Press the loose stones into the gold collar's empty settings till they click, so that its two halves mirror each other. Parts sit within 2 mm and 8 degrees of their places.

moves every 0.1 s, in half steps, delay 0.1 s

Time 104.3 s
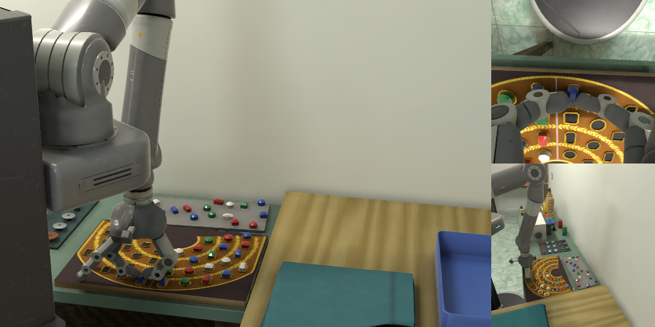C522 R449715625500600500402500519009t500483658i530618663m500515660r470618663e457550647

R484486500504500515500i500504496r500506495
R474492503504500525500i500504497r500506495
R480500503502500519500r500504496
R491506502i500504496
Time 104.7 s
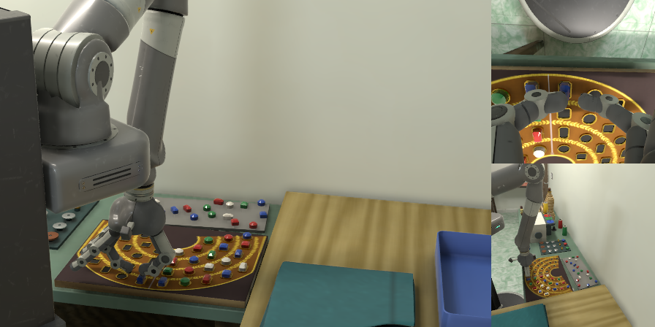C522 R446712625491600502402491519012t500481658i530621661m500516660r470622660e468547643

R493516501r500502498
R498524501501500502500r500505496
R502530499
R498536501t500497504r500503497
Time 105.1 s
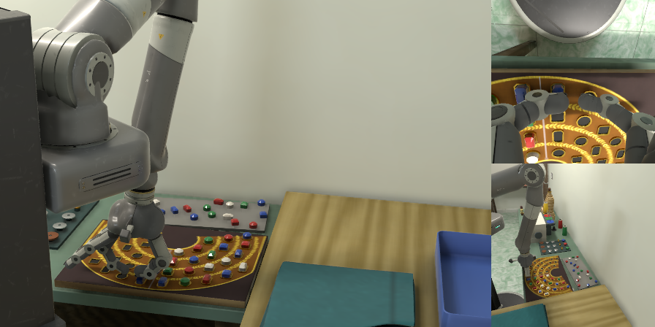C522 R445714626488599502403488519010t500483654i530624657m500517660r470622660e471550642

R494532502t500494508
R491528502t500492511
hold
Rt500490513
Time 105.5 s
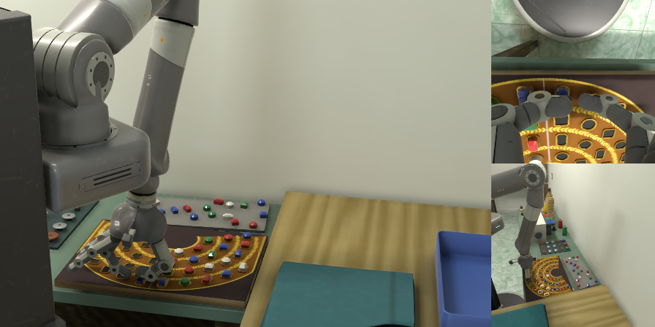C522 R446716625489599503402489519007t500486649i530624657m500517660r470625657e471552643

R491522502t500484515m500504500
R491506502t500482516
R494486505t500482516
R505476522t500481514
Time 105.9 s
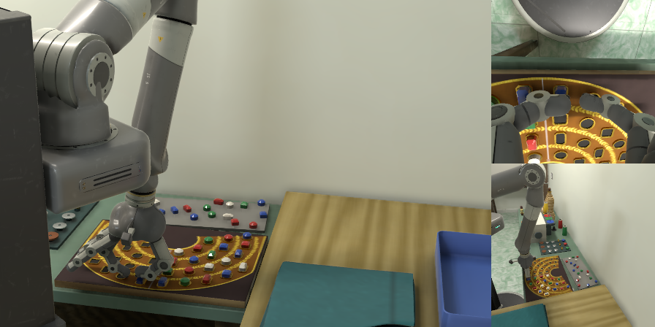C522 R444714626489599503402488518014t500482655i530624657m500520660r470625657e470549643

R518470545t500484510
R526478571
R532488587500502500500t500505495
R532494595499502498500t500510492
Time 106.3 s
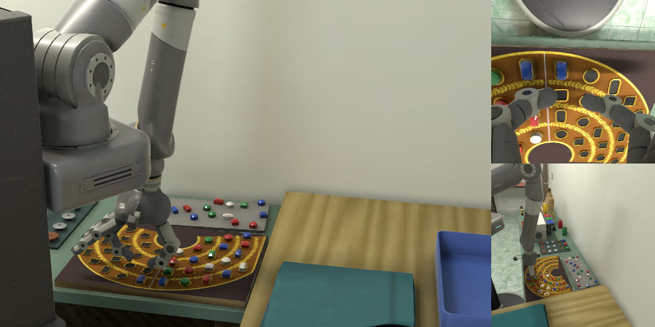C522 R448709635488599503403487518031t500466667i530624657m500520660r470625657e471543639

R531496596t500511492
R531498596500500497500
R532498595499502496500
R532496595
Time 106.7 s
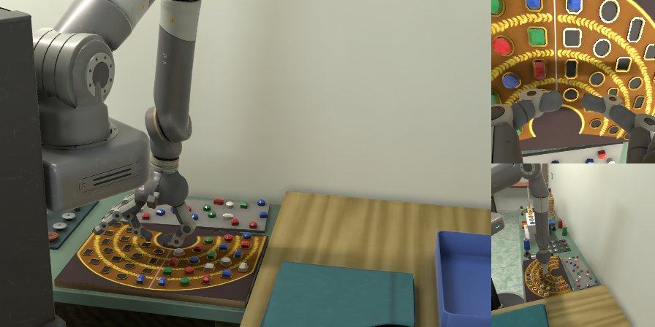C522 R456708656489599502403489519021t500476659i530624657m500520660r470625657e469542639

R532496595500502497500t500501499
R532498595e485520517
R532498595500500497500e485526520
R532498595499502496500
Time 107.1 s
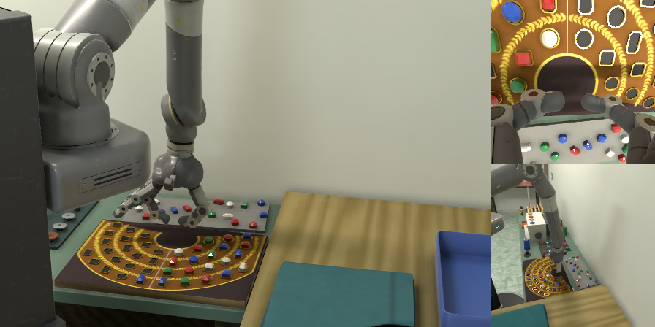C522 R464707679491600501403491521019t500478658i530624657m500520660r470625657e467547643

R532500595
R532502595502502496500
R534502593
R531504593
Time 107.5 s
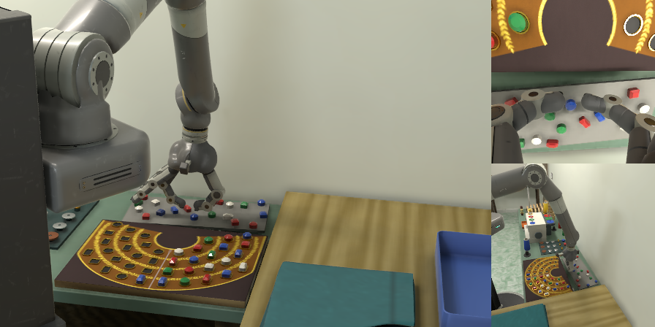C522 R472707700493600501403493522019t500478658i530624657m500520660r470625657e465557648

R530506589500500497500
R525508572
R519506552
R511502527
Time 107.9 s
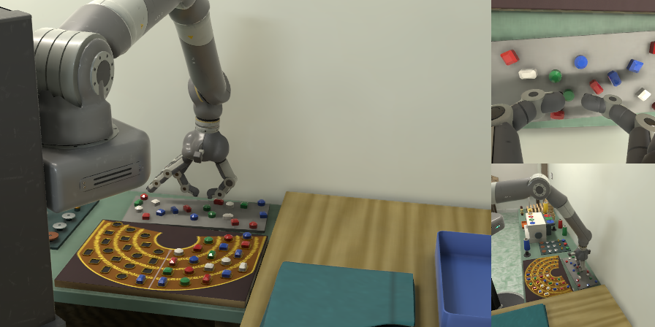C522 R478709716494600500403495522019t500478658i530624657m500520660r470625657e465567651

R505500509
hold
hold
R500512500
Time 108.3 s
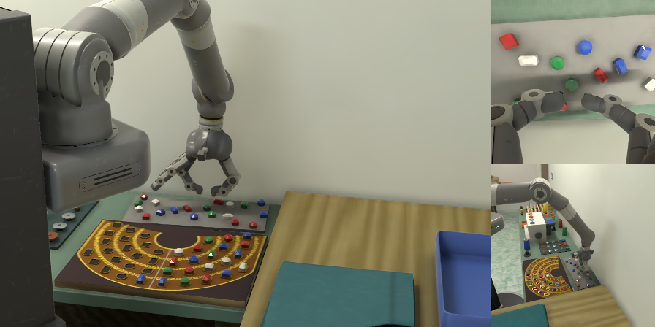C522 R479709720495600501403495522019t500478658i530624657m500520660r470625657e465570651

R500524500
R500530500
R500528500
R500524500
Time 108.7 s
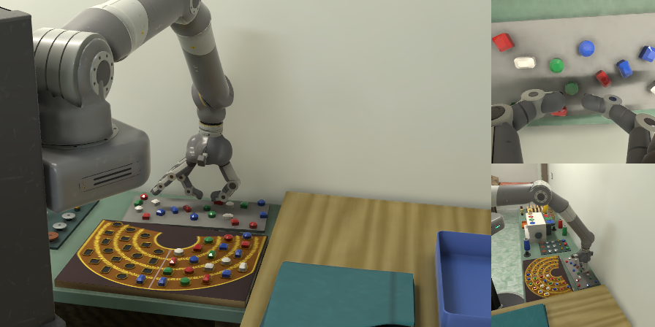C522 R479713720495600501403495522019t500478658i530624657m500520660r470625657e465574652

R500518500
R500514500
R500508500
hold
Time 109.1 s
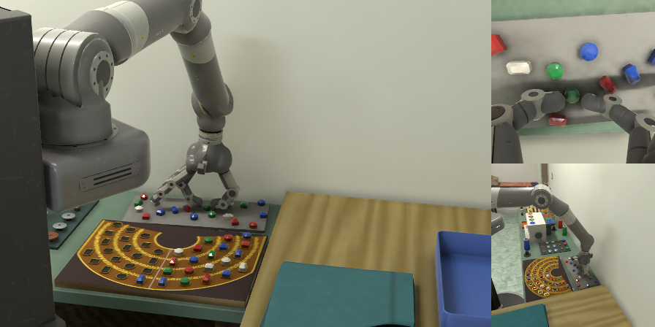C522 R479718720495600501403495522019t500478658i530624657m500520660r470625657e465578652

hold
hold
Rt500504500m500495500
hold
Rt500504500m500495500
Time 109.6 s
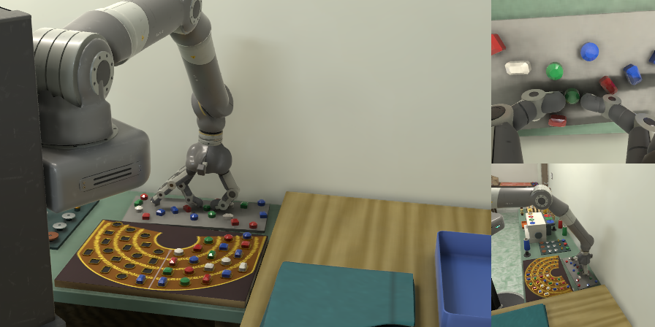C522 R479718720495600501403495522014t500480658i530624657m500517660r470625657e465578652

Rt500504500m500495500
Rt500499499i500500501m500498499r500499501
Rt500499499i500497503r500497503
Ri500495504r500495504
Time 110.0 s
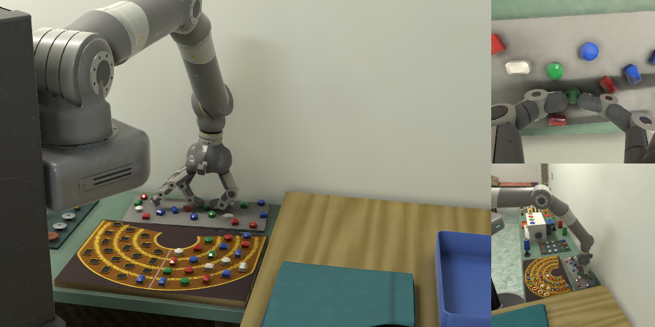C522 R479718720495600501403495522012t500480658i530625656m500516661r470624657e465578652

R500498500i500497503
R500492497t500501499
R494476489i500503497r500498501
R482462478i500502498
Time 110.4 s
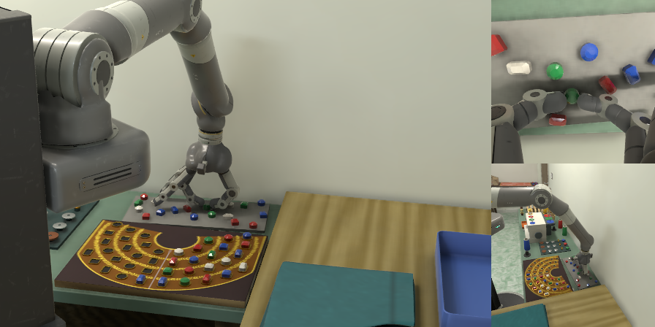C522 R479716719495600501403495522012t500480658i530619662m500516660r470619661e465575652

R464464452t500501500r500499501
R445474429
R436482418e468426489
R438484416
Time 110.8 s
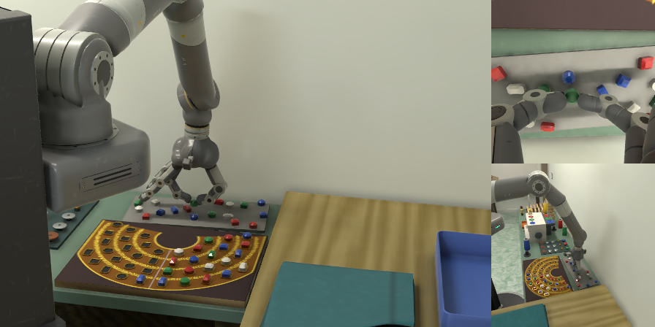C522 R470710708495600502403495522012t500480658i530617663m500516660r470618662e463563650

R438484416
R436486418
R438490416
R440494420
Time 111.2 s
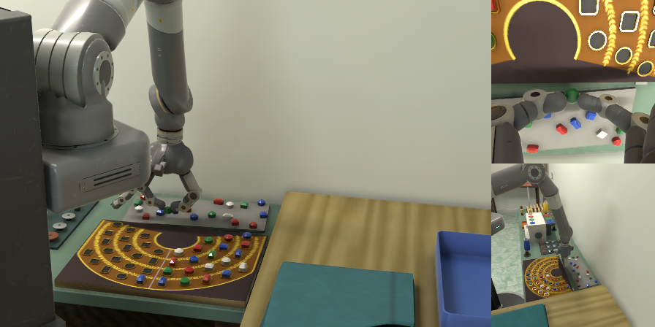C522 R454706687495600502403495522012t500480658i530617663m500516660r470618662e454547647

R450498435
R464500452
R482502474
hold
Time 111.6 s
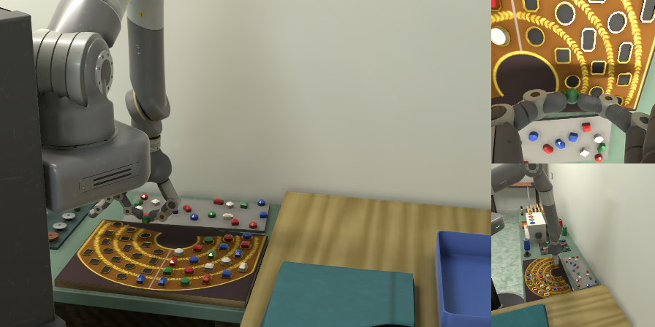C522 R445706676495600501403495522012t500480658i530617663m500516660r470618662e449543646

hold
hold
R500518503
R500534503
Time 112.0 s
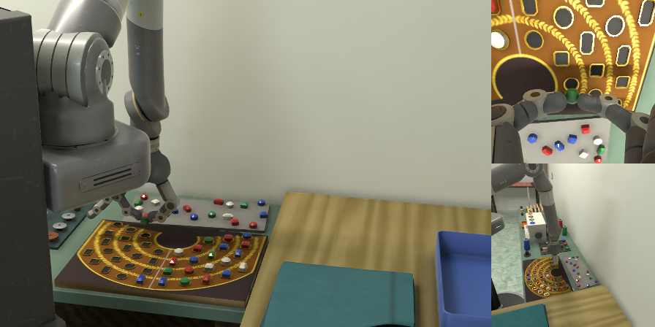C522 R445707677495600501403495522012t500480658i530617663m500516660r470618662e449543646

R501536502
R501530502
R500522500
R500514500
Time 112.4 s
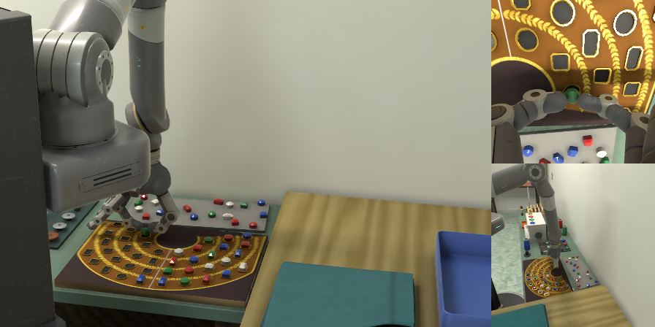C522 R445714677495600501403495522012t500480658i530617663m500516660r470618662e450550649

R500508500
hold
hold
R500500500i500502499m500499500
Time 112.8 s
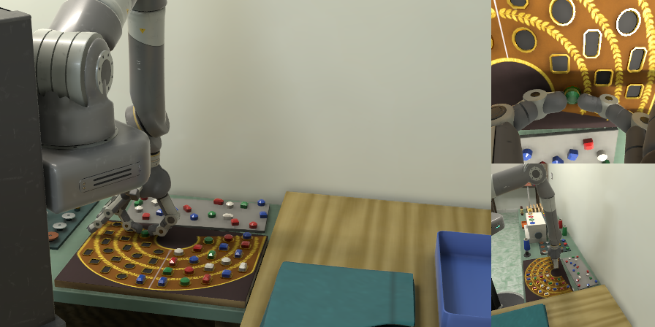C522 R445715677495600501403495522012t500480658i530617663m500516660r470618662e450551650

R500496500t500500501i500501500m500499500
R500488497t500498500m500502500
R497482500501500502500
R483486504502500509500i500501499m500503500r500501499
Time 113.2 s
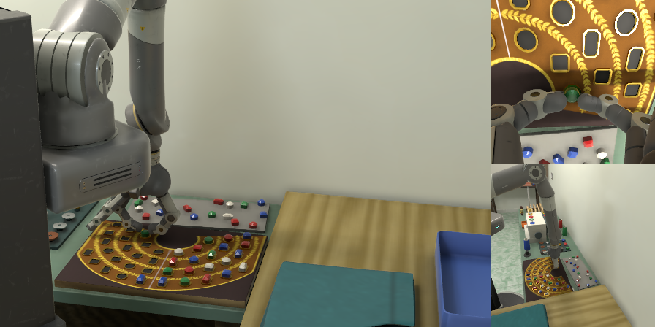C522 R445714677495600501403495522014t500479658i530618663m500516660r470618662e450550649

R469494507503500516500i500504496r500504497
R477500506i500506495m500502500r500505496
R490506503501500504500i500505496r500505496
R494516499i500508493
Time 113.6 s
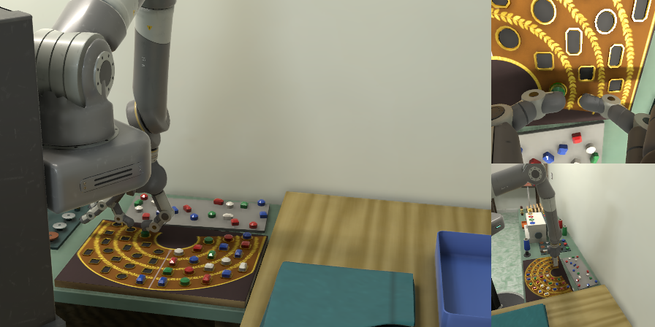C522 R440713678488599503403487522017t500478658i530619662m500519660r470622659e456549648

R499524498i500504496
R499532498t500499502
R494538499t500498504
R493536501t500496507i500504496
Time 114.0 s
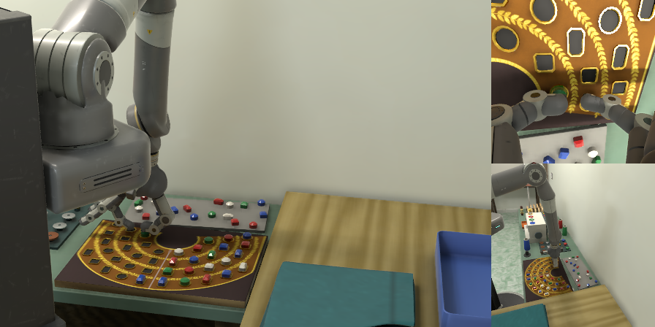C522 R441715678488599503403488522014t500482651i530621660m500519660r470624658e456552649

Rt500495510i500505496
Rt500493512
Rt500492513
R488528502t500491514i500501499
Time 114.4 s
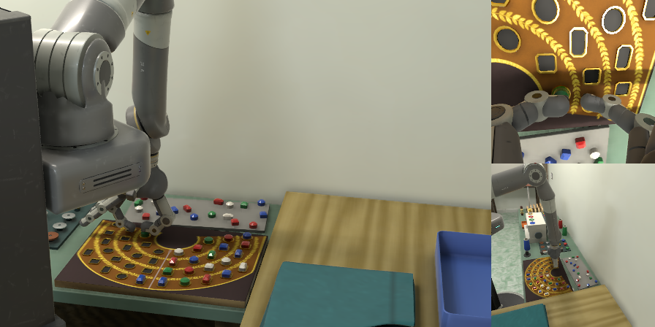C522 R442715678490599503403489523013t500483650i530624658m500519660r470624658e455552649

R488510502t500489515
R490490503t500488516
R499478521501502504500t500488513
R512470547500506503500e501486494
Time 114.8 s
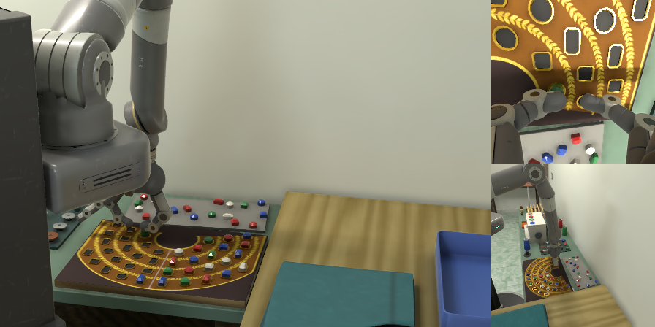C522 R440712679489599503403488522018t500478661i530625657m500519660r470624658e455550648

R525474572499516498500e485498504
R528484593498524494500t500504494
R529494600497528493500t500507492
R528498598497526493500t500507492r500501499
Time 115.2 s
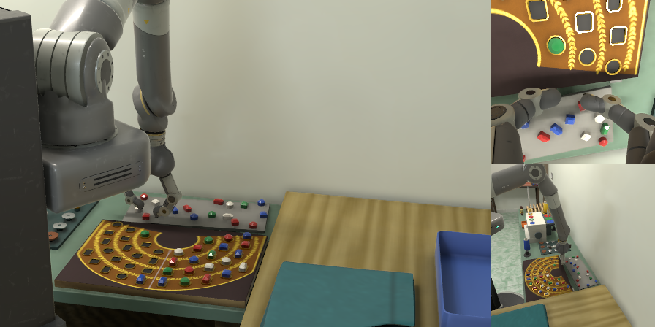C522 R447708699492600503408492538021t500475662i530625657m500519660r470624658e449552650

R524504581499518496500
R515508557500510497500
R508506529
R500502510
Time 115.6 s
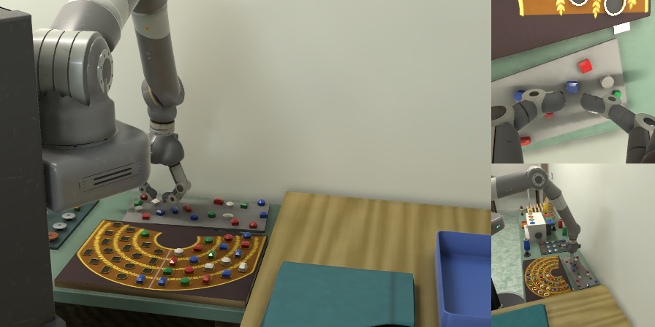C522 R451709712495600502412495547018t500478658i530625657m500519660r470625657e447559653

hold
hold
R500512500
R500524500
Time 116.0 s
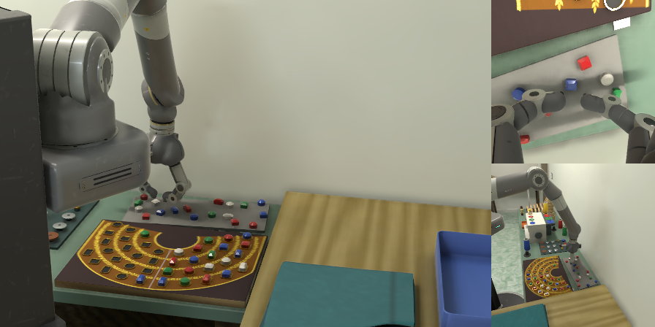C522 R451710712495600502412495547017t500479658i530625657m500519660r470625657e447560654

R499530498
R499528498
R500524500
R500518500
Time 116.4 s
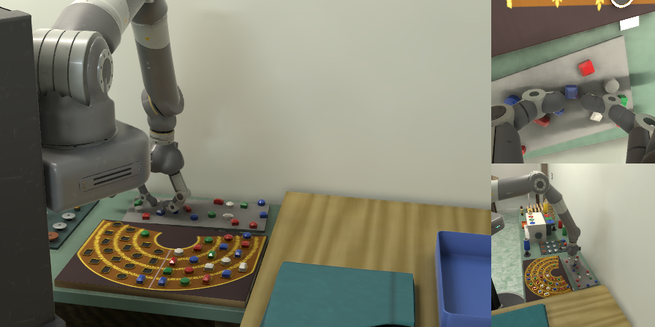C522 R451715712495600502412495547017t500479658i530625657m500519660r470625657e447564655

R502514499
R500508500
hold
hold
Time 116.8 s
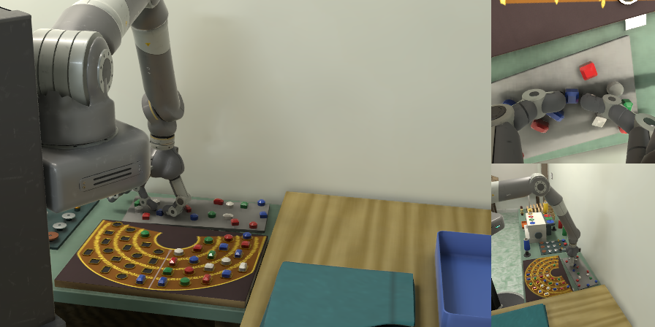C522 R451718712495600502412495547017t500479658i530625657m500519660r470625657e447567655

hold
Rt500503500m500495500
hold
Rt500504500m500495500
Rt500504499m500495500
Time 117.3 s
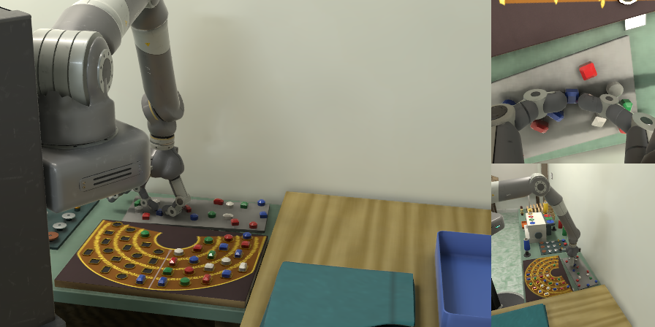C522 R451718712495600502412495547011t500481658i530625657m500515660r470625657e447567655

Rt500504499m500495500
Rt500500499i500498501m500498499r500498502
R502500499i500497502r500496503
R502498499i500496504r500495504
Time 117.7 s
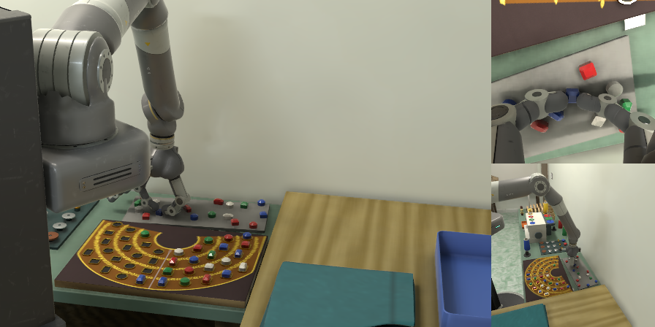C522 R451718712495600502412495547010t500481659i530623658m500515661r470624657e447567655

R498486494i500497503r500496504
R494468487500502500500
R487462472500518500500
R481470451500542500500
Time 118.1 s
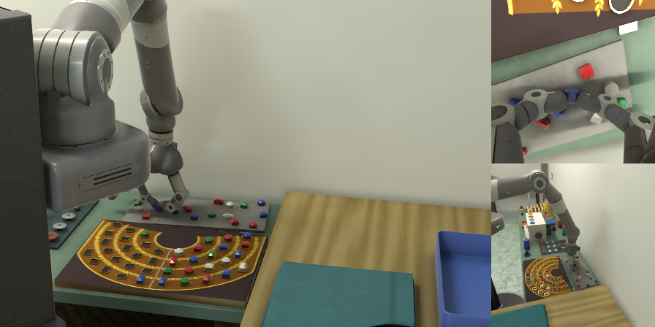C522 R449712709495600503415494552010t500481658i530620661m500514660r470620661e446560654

R478480441500558500500i500498501m500499499r500501499
R478486441500564500500
R478488444499564498500
R479490445497564500500r500499501
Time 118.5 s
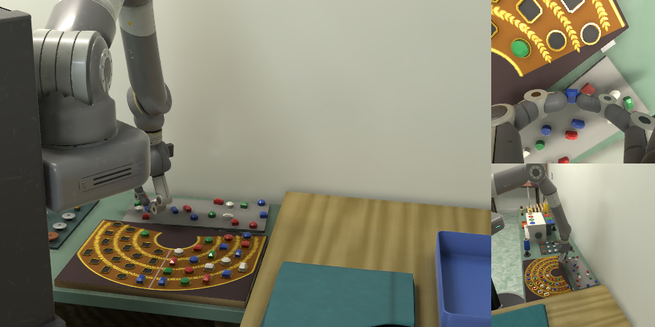C522 R445709697497600505442494581010t500481658i530618663m500514660r470620661e441552652

R477490446498564501500e457472488
R479490445500564500500
R478490444499564498500r500501499
R478494444497564500500
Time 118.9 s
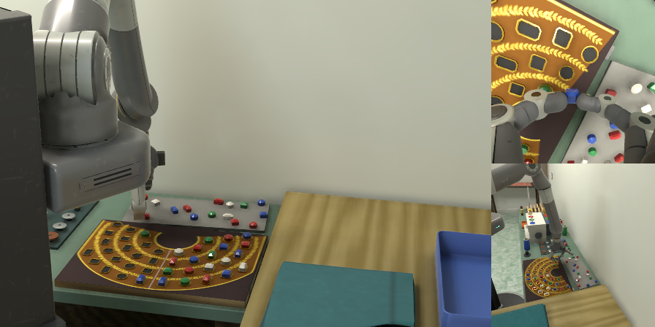C522 R440707685499600506489494599010t500481658i530618662m500514660r470619662e431546649

R477498446500550500500
R480502449500530500500
R487502464498514501500
R495500484
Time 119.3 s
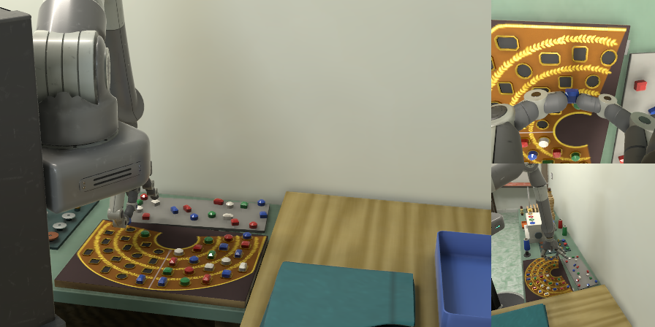C522 R435706674501600505521495598010t500481658i530618662m500514660r470618663e427542647

hold
hold
hold
hold
R500518500500494500500
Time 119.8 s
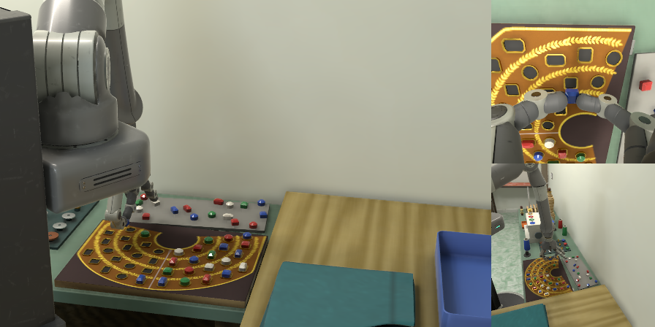C522 R435706673501600505522495597010t500481658i530618662m500514660r470618663e427541647

R500534500502490499500
R500536500500492500500
R500528500
R500522500
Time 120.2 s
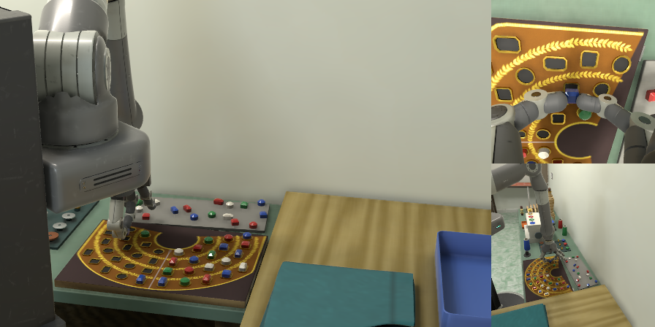C522 R435713673501600505517495598010t500481658i530618662m500514660r470618663e429546650

R499516498
hold
R500502500
hold
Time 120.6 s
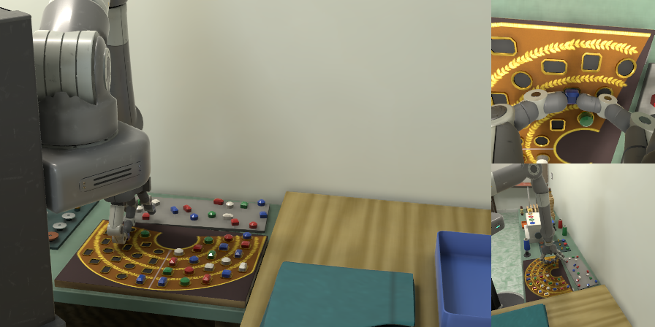C522 R434715673501600505517495598010t500481658i530618662m500515660r470618663e430549651

hold
R500500500r500502498
R500496500m500499500r500501499
R500488500t500499500m500501500r500501500
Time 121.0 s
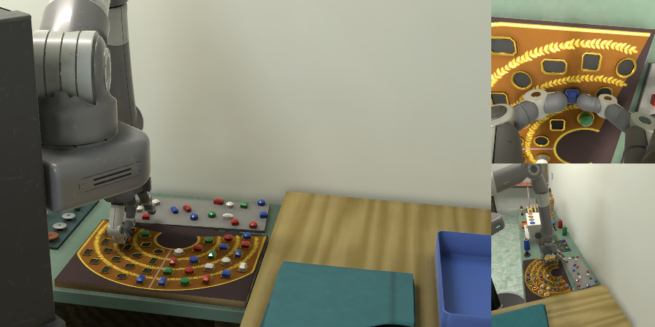C522 R434715673501600505517495598010t500481658i530618662m500514660r470617664e430549651

R500482503503500500500t500498500m500502500
R503486516509500498500
R507494528515500496500t500499500i500503498m500503500r500504497
R506500523512500498500i500505496r500505496
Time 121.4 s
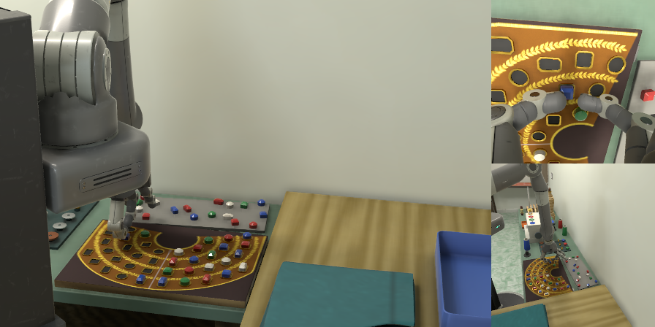C522 R435713676502600509517491598014t500479658i530618662m500516660r470618662e431547650

R502504509i500505496r500505496
R501514502i500504497
R498524501t500501500r500502498
R498530501i500501499
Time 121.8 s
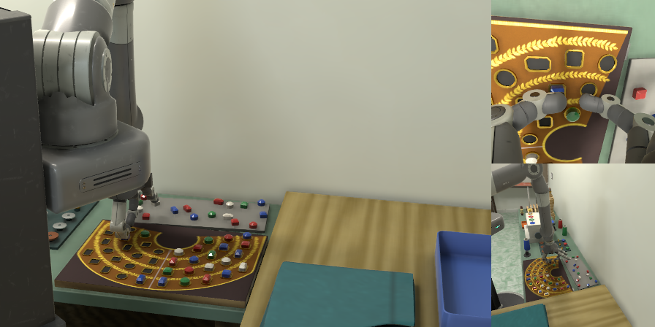C522 R436714678502599513517487598014t500480656i530624657m500518660r470623658e435548650

R499536506t500499504r500501499
R499534508t500497506r500503497
Rt500495510r500503497
Rt500494511
